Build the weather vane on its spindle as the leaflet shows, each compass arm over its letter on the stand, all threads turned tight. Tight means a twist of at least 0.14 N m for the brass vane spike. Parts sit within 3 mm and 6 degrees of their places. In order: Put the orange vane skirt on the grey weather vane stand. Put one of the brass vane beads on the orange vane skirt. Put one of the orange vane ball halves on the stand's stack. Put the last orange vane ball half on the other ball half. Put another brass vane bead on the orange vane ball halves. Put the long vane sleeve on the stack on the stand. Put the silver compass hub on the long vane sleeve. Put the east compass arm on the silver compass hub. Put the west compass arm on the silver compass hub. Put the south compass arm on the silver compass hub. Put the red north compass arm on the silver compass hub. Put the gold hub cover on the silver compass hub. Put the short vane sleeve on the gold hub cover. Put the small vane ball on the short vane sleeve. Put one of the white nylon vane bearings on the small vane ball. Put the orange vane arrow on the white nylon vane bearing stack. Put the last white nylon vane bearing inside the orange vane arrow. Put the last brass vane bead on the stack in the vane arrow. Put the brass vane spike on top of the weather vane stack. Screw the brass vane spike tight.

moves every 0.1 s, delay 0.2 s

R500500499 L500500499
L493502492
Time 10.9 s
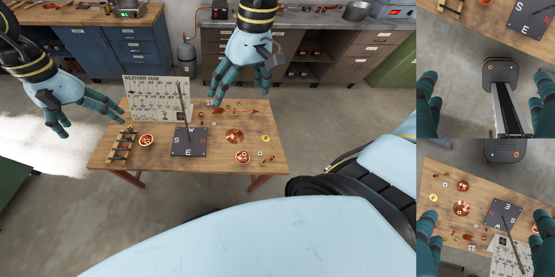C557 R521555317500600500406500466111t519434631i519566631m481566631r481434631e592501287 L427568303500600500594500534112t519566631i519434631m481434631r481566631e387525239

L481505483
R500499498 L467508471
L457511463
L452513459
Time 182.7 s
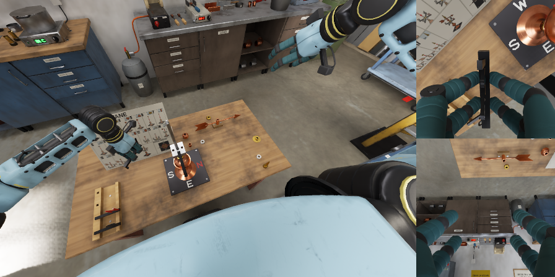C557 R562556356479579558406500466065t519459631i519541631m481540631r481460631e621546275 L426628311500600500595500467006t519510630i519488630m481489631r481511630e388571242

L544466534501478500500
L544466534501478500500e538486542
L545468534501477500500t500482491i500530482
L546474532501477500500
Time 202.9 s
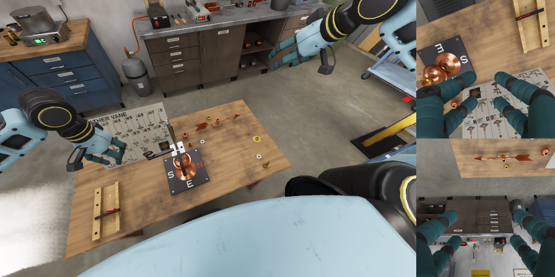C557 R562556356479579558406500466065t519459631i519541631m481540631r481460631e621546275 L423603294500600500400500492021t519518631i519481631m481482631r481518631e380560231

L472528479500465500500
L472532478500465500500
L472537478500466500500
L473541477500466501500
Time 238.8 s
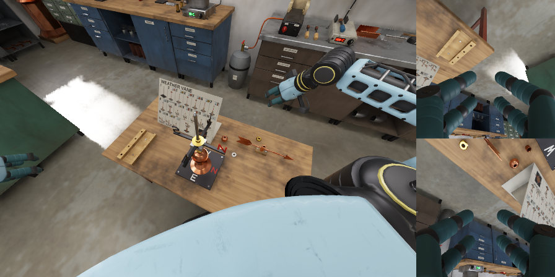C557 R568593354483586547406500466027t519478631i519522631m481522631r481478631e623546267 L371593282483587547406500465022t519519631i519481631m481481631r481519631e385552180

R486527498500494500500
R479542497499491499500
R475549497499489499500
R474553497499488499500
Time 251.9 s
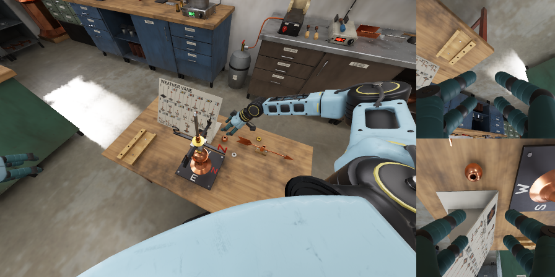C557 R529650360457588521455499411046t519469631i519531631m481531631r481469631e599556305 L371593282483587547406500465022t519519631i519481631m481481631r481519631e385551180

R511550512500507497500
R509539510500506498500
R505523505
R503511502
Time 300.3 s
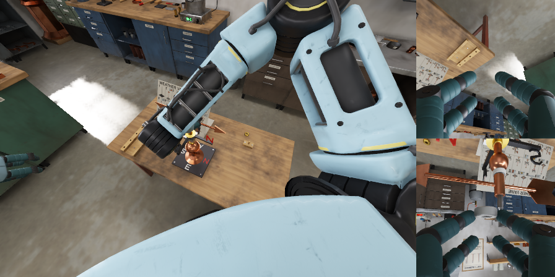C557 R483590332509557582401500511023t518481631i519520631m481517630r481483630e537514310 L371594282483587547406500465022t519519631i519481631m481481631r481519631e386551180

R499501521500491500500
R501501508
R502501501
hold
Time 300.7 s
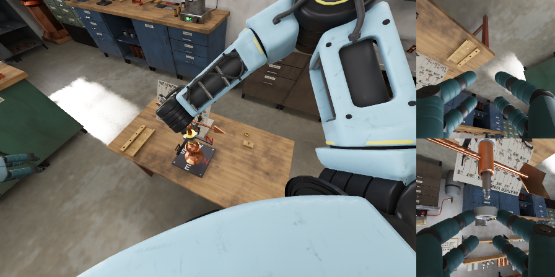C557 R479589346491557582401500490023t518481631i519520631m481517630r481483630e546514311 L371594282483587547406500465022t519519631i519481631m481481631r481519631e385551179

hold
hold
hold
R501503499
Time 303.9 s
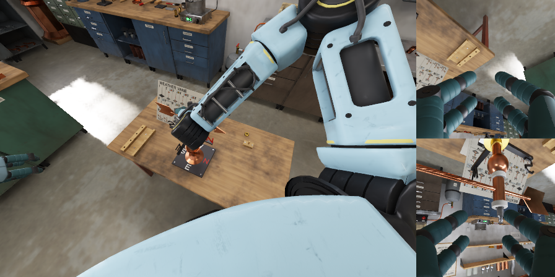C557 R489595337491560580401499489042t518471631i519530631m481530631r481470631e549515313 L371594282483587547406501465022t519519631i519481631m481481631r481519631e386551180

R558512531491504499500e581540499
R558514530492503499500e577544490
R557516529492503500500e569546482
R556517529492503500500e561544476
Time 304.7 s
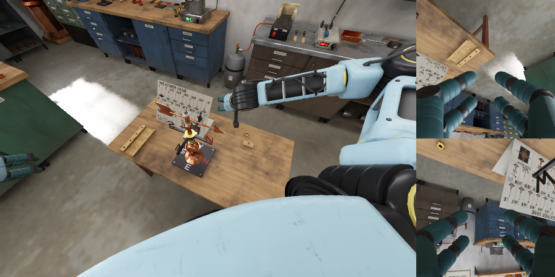C557 R529606358497576565400499497042t518471631i519530631m481530631r481470631e598538306 L371594282483587547406500465022t519519631i519481631m481481631r481519631e385551180

R553527528493503500500
R552528527493503500500
R551530527493503500500
R550531527493503500500
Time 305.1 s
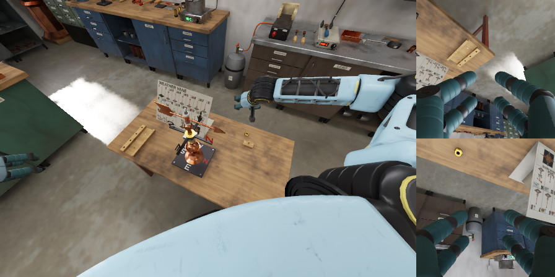C557 R548615369500582557400499500042t518471631i519530631m481530631r481470631e608545298 L371594282483587547406500465022t519519631i519481631m481481631r481519631e385551180

R549532527493503500500
R547532525493502500500
R541527521494502500500
R531520516496502500500
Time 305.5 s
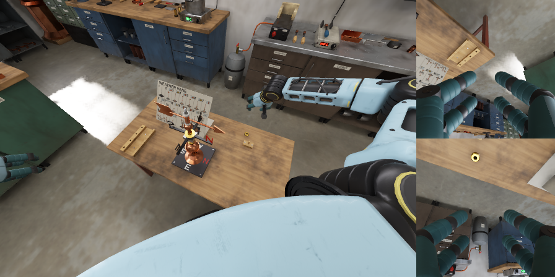C557 R566627379501587549400499504042t518471631i519530631m481530631r481470631e609547297 L371594282483587547406500465022t519519631i519481631m481481631r481519631e385551180

R518511510
R507504504499501500500
R501500500
hold
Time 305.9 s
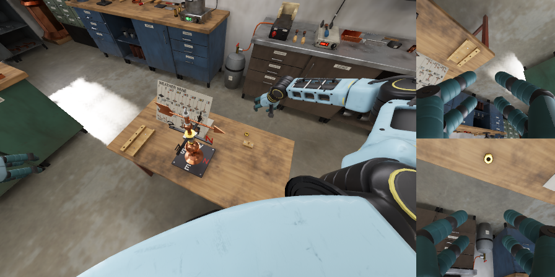C557 R576634384502590544400500506042t518471631i519530631m481530631r481470631e606549299 L371594282483587547406500465022t519519631i519481631m481481631r481519631e385551179

hold
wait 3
R499500498
hold
hold
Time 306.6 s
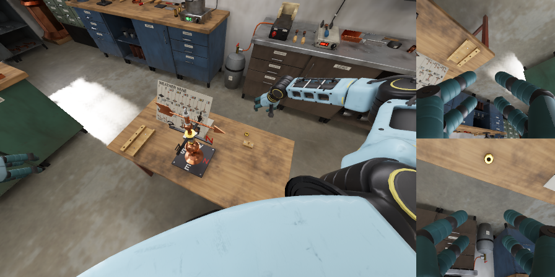C557 R576634385502590544400500506042t518471631i519530631m481530631r481470631e606549300 L371594282483587547406500465022t519519631i519481631m481481631r481519631e385551179

hold
L500500499
R501502499 L500503499
R501508499e500509500 L500508499e499508501
R500515499e500517500 L501515499e500517501
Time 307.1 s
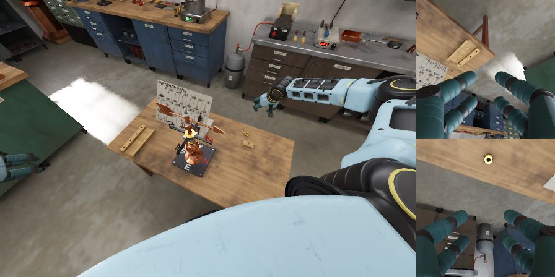C557 R576634384502590544400500506042t518471631i519530631m481530631r481470631e606549300 L371594282483587547406500465022t519519631i519481631m481481631r481519631e385551179

R500521499e500524500 L501522499e499523501
R500527499e499526501 L500527499e500525501
R500529500e498527502 L500530499e500525501
R500527500e498525502 L500527499e500523501
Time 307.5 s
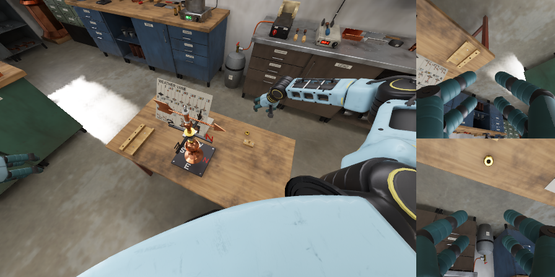C557 R576635384502590544400500506042t518471631i519530631m481530631r481470631e606551300 L371594282483587547406500465022t519519631i519481631m481481631r481519631e385552180

R500522499e499521501 L501522499e499520501
R500521499e500522500 L501521498e500521501
R500522499e500523500 L501523498e499523501
R501525499e500526500 L500525499e499526501
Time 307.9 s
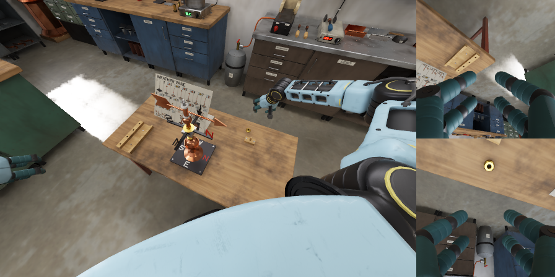C557 R576637384502590544400500506042t518471631i519530631m481530631r481470631e605550300 L371596282483587547406500465022t519519631i519481631m481481631r481519631e385551179

R500527499e499527501 L500527499e499527501
R500526499e500527500 L500526499e499528501
R500526499e500527500 L500526499e500528501
R500525499e500526500 L500525499e499526501
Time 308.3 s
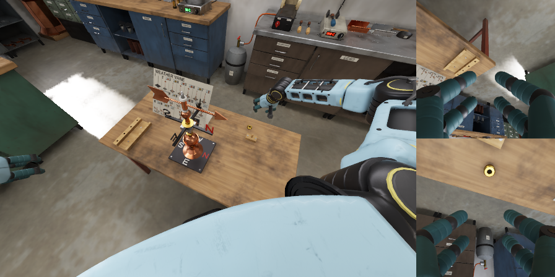C557 R576636385502590544400500506042t518471631i519530631m481530631r481470631e605550300 L371595282483587547406500465022t519519631i519481631m481481631r481519631e385551180

R501526499e499526501 L500526499e499526501
R500526499e499527501 L501526499e499526501
R500526499e500527500 L501526499e499527501
R500524499e501527499 L501524499e499528501
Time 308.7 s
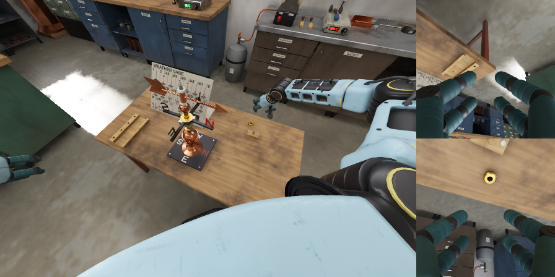C557 R576636384502590544400500506042t518471631i519530631m481530631r481470631e605550300 L371595282483587547406500465022t519519631i519481631m481481631r481519631e385551180

R501519499e501525499 L500519499e499527501
R501512499e501517499 L500513499e500519500
hold
hold
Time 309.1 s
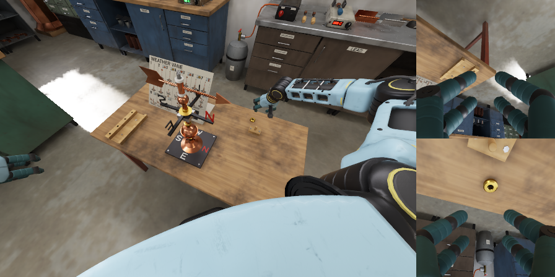C557 R576635384502590544400500506042t518471631i519530631m481530631r481470631e606549300 L371594282483587547406500465022t519519631i519481631m481481631r481519631e385551179

hold
hold
R499511504500506500500
R499522508500513500500
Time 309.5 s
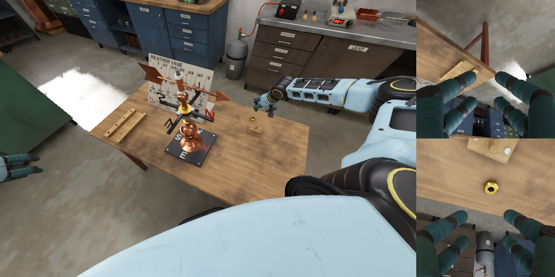C557 R576635384502590544400500506042t518471631i519530631m481530631r481470631e606550300 L371594282483587547406500465022t519519631i519481631m481481631r481519631e385551180

R499533513500519500500
R499537515500522500500
R499534513500520500500
R499526509500516500500
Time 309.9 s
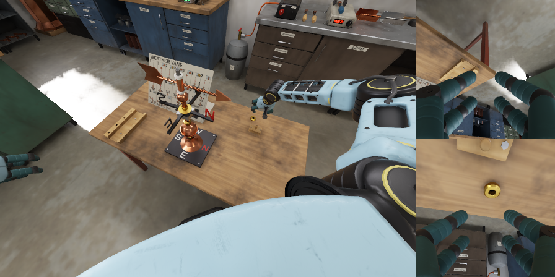C557 R576643388509590543402500522042t518471631i519530631m481530631r481470631e601552305 L371594282483587547406500465022t519519631i519481631m481481631r481519631e385551180

R499515504500510500500
hold
hold
hold
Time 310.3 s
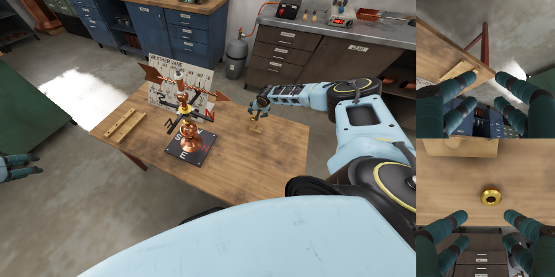C557 R576652391517590540408500539042t518471631i519530631m481530631r481470631e591558311 L371594282483587547406500465022t519519631i519481631m481481631r481519631e385551179

R499506501508500496500
R497512502514500493500
R495517502519500492500
R494519502519500492500i500499500m500499500r500501500
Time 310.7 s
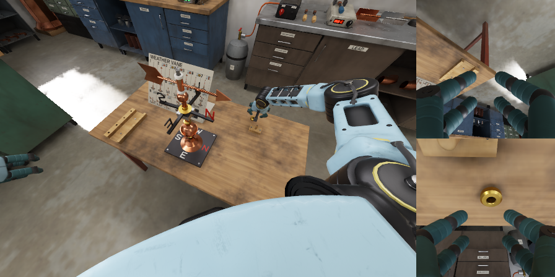C557 R576653392519588544408500540042t518471631i519530631m481530631r481470631e590558311 L371594282483587547406500465022t519519631i519481631m481481631r481519631e385551180

R496519502514500495500t500504499i500494499m500494499r500506499
R498517502508499497500t501500500i500499500m500499500r500501500
R500511501t500504499i500494499m500495499r500505499
Rt500499501i500501501m500501501r500499501
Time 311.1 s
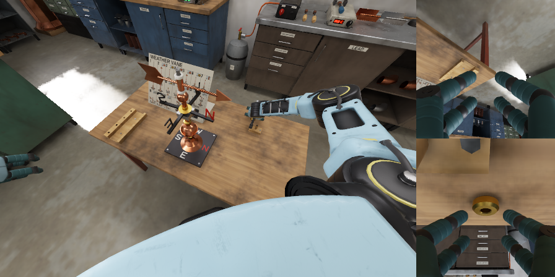C557 R574659393526576560408500540039t518472631i519528631m481527631r481472631e587564312 L371594282483587547406500465022t519519631i519481631m481481631r481519631e385551180

R500500499501500500500i500501500
Rt500504501i500495501m500496501r500504501
R501500499t500512500i500488500m500488500r500512500
Rt500513500r500513500
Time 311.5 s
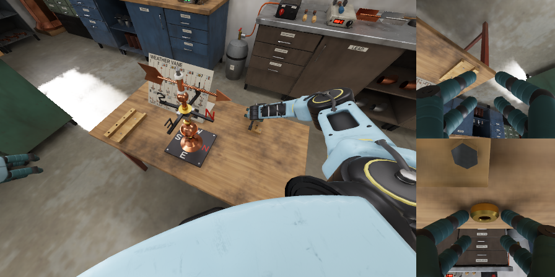C557 R574661393526574561408500539038t518472631i519527631m481527631r481473631e585566312 L371594282483587547406500465022t519519631i519481631m481481631r481519631e385551180

Rt500501499i500498499m500498499r500502499
Rt500502498i500493497m500497498r500503498
Rt500503497i500491496m500497497r500502497
Rt500508498i500489497m500493498r500506498
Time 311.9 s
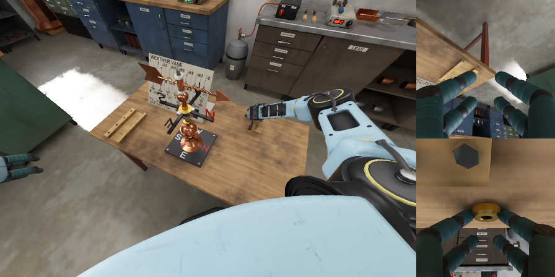C557 R574661393526574562408500539029t518478632i519523632m481518631r481482631e586566312 L371594282483587547406500465022t519519631i519481631m481481631r481519631e385551180

Ri500489497r500506498
hold
hold
Rt500505499i500492498m500502501r500498501
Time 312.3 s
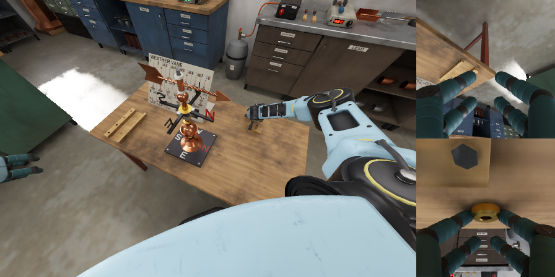C557 R574661393526574562408500540027t518478631i519522631m481513629r481487629e586566312 L371594282483587547406500465022t519519631i519481631m481481631r481519631e385551180

Rt500504499i500493499m500504501r500496502
R500498499
R499486499
R497473498500498500500r500499500
R490460495500494500500
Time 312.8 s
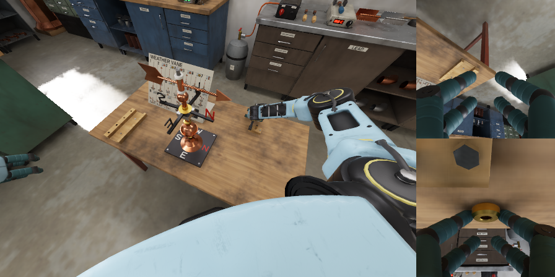C557 R574661393526574561408500539028t518478631i519523631m481515629r481485630e586566312 L371594282483587547406500465022t519519631i519481631m481481631r481519631e385551180

R482454491500490500500
R473451487500485500500t500505499i500491498m500499500r500501500
R466450484500482500500i500490497m500498499r500502499
R462449483500480500500t500506498i500489497m500497499r500503499
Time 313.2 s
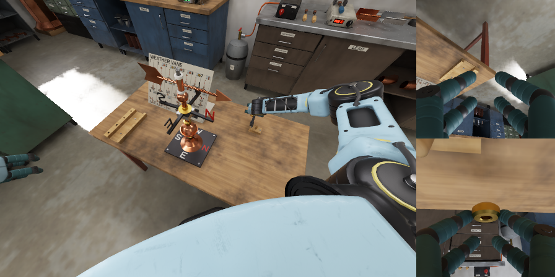C557 R568645391520574564404500529028t518478631i519522632m481515630r481485630e595557308 L371594282483587547406500465022t519519631i519481631m481481631r481519631e385551179

R462449482500479500500t500507498m500497499r500503499
R462449482500479500500i500489496m500497499r500503499
R462449482500479500500
R461448482500479501500
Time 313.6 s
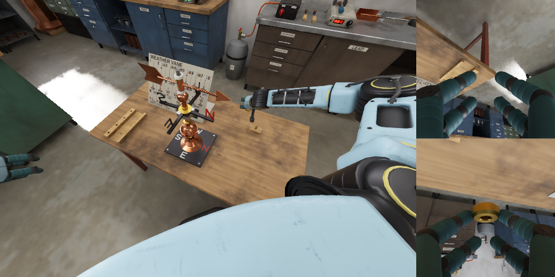C557 R556629385506575566400500508027t518478631i519522631m481513629r481487629e601551304 L371594282483587547406500465022t519519631i519481631m481481631r481519631e385551180

R461449482500479501500
R462449482500479501500e506485492
R462449482500479500500
R462449482500479500500
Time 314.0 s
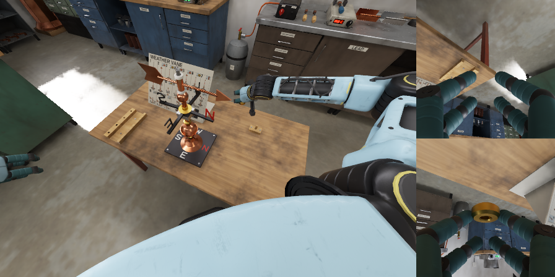C557 R540609378486575565402500480027t518478631i519522631m481511628r481489628e607545299 L371594282483587547406500465022t519519631i519481631m481481631r481519631e385551180

R462449481500479500500
R461448481500479500500
R462448481500479501500
R462448481500479501500
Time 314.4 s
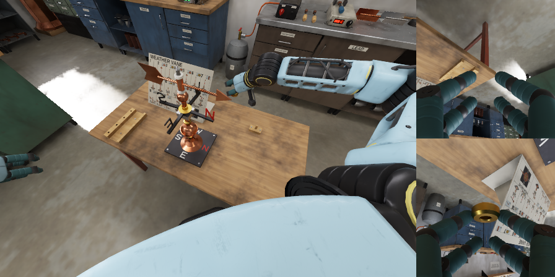C557 R528593372473575561409500459027t518478631i519522631m481511628r481489628e607542298 L371594282483587547406500465022t519519631i519481631m481481631r481519631e385551180

R462449481500479501500
R462449481500479500500e486480509
R461448481500479500500e482478511
R461448481500479501500e481478511
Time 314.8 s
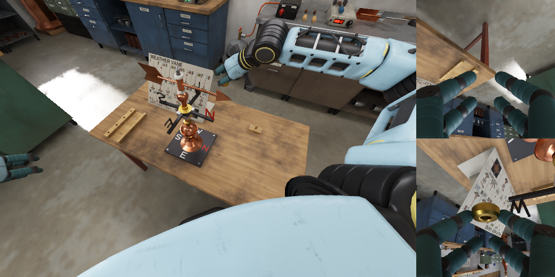C557 R514575366458575552422500437027t518478631i519522631m481511628r481489628e605537300 L371594282483587547406500465022t519519631i519481631m481481631r481519631e385551180

R461448480500478501500
R461450480500478501500
R459454478500478501500
R454465476500476501500
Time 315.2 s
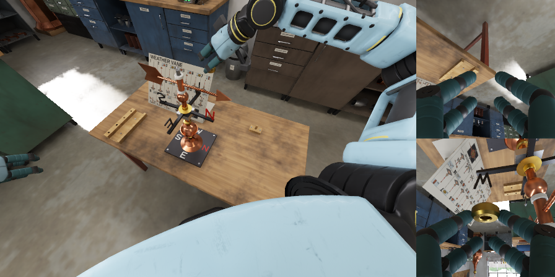C557 R500557359446575539441500419027t518478631i519522631m481511628r481489628e599530303 L371594282483587547406500465022t519519631i519481631m481481631r481519631e385551180

R451477475501476501500e466488515
R457490478501479501500e469492513
R467497482501484501500
R481500489500491501500
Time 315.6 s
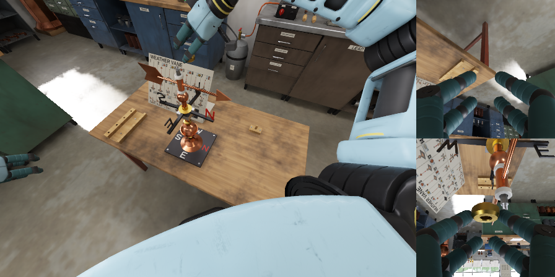C557 R483546350437575522466500406027t518478631i519522631m481511628r481489628e588524309 L371594282483587547406500465022t519519631i519481631m481481631r481519631e385551180

hold
hold
R502499499
hold
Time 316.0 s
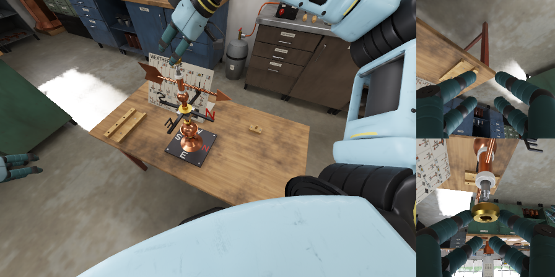C557 R476546346435574515477500403027t518478631i519522631m481511628r481489628e582523311 L371594282483587547406500465022t519519631i519481631m481481631r481519631e385551180

hold
hold
R502499499
hold
hold
R502499500
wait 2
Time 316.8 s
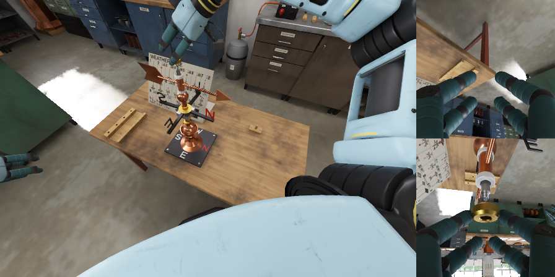C557 R476546346435574515477500403027t518478631i519522631m481511628r481489628e582523311 L371594282483587547406500465022t519519631i519481631m481481631r481519631e385551180

hold
R501503498
R501508498
R501512498
R501514499
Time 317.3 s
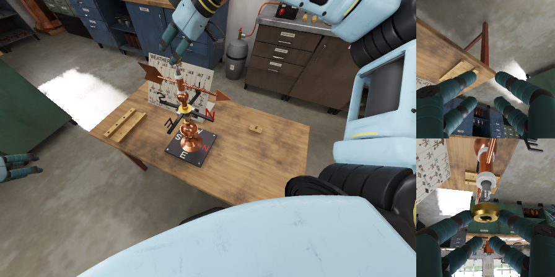C557 R476546347435574515477500403027t518478631i519522631m481511628r481489628e582523311 L371594282483587547406500465022t519519631i519481631m481481631r481519631e385551180

R501515499
R501514499
R501512499
R501511499t500505499i500492498
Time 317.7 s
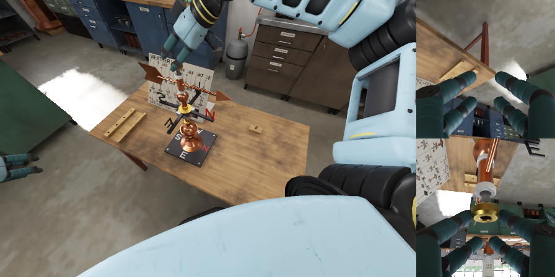C557 R476551346435574516477500403027t518478631i519522631m481511628r481489628e583525312 L371594282483587547406500465022t519519631i519481631m481481631r481519631e385551180

Rt500502499i500497499
Rt500499500i500501500m500501500r500499500
Rt500497500i500503500m500503500r500497500
Rt500495500i500505500m500506500r500494500 L501499499
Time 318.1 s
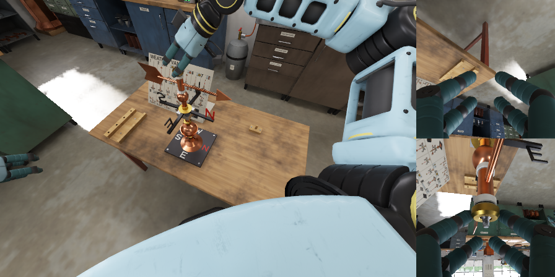C557 R476555346435574515477500403028t518478631i519522631m481511628r481489628e583527312 L371594282483587547406500465022t519519631i519481631m481481631r481519631e385551180

Rt500491500i500509500m500514502r500486502
Rt500495500i500505500m500514502r500486502
R502500499m500512502r500488502
hold
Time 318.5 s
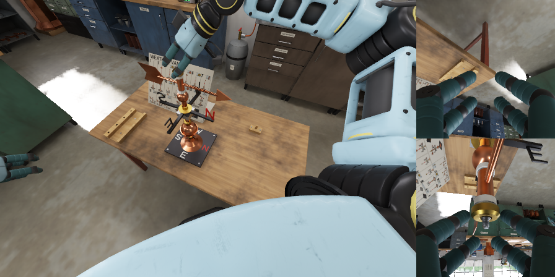C557 R476555346435574515477500403038t518472631i519527631m481517628r481483629e583527312 L371594282483587547406500465022t519519631i519481631m481481631r481519631e385551180

Rt500501500m500504501r500496501
hold
hold
R515492496t500502500i500497500m500498500r500502500
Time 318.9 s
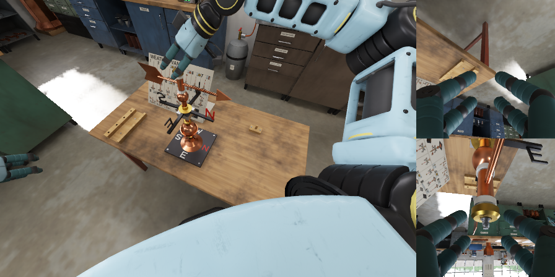C557 R476555346435574515477500403043t518470631i519529631m481528631r481472631e583527312 L371594282483587547406500465022t519519631i519481631m481481631r481519631e385551180

R530486493t500505499i500492499m500492499r500508499e522498488
R544482491500501499500t500502500i500498500m500498500r500502500
R551485491500504499500t500505499i500493499m500493499r500507499
R557494496499510498500t500501500i500498500m500498500r500502500
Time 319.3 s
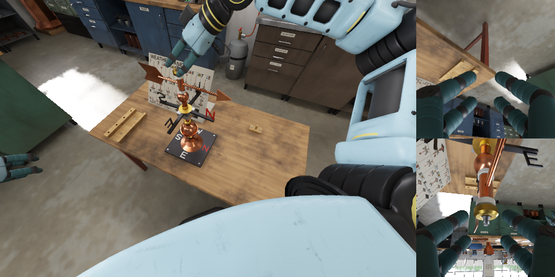C557 R482552345435574516477500403036t518473631i519526631m481525631r481475631e587527310 L371594282483587547406500465022t519519631i519481631m481481631r481519631e385551179

R560505502499516496500i500501500m500501500r500499500
R562515506498520495500m500503501
R563521507497522495500
R562525508497523495500
